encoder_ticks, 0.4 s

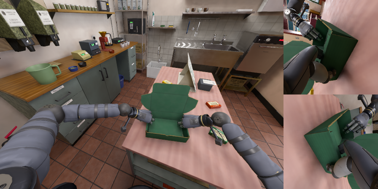R joints 32 42 -35 98 79 -65 -87, 544 -172 38, 51 9 -86, -25 97 -4, 4, tips 13 36 122, 22 56 123, 5 54 122, -10 44 56, -22 41 51. L joints 65 46 -90 105 73 -26 -49, 525 64 39, 53 -14 -84, 13 99 -9, 9, tips 15 -34 123, 25 -60 125, 5 -56 123, -11 -44 58, -22 -41 52. Torso joints 657. Base. Camera 129 19 599, 75 17 -63, 23 -97 0
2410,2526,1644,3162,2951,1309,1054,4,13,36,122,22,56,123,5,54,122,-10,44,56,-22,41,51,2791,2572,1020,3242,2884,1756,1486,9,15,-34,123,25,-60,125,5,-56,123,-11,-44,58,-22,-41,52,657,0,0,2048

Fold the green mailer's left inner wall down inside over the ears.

2386,2521,1661,3130,3001,1324,995,0,20,69,106,21,43,117,5,45,116,-10,43,56,-22,41,51,2779,2570,1017,3232,2879,1767,1486,0,19,-71,105,21,-41,117,5,-43,116,-10,-42,57,-22,-41,51,655,0,0,2048
